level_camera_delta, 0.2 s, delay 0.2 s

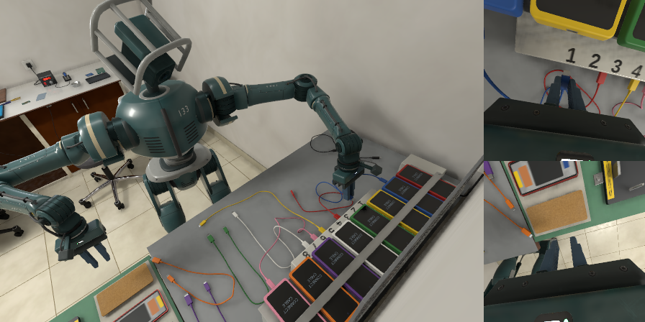R -487 648 337, 11 99 -13, -83 1 -56, 23. L 309 702 562, 13 98 -16, -79 0 -61, 15. Base. Camera 766, -7 66 74, 99 10 0

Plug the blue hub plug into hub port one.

R500500500 L501527499500500500485 B500500500
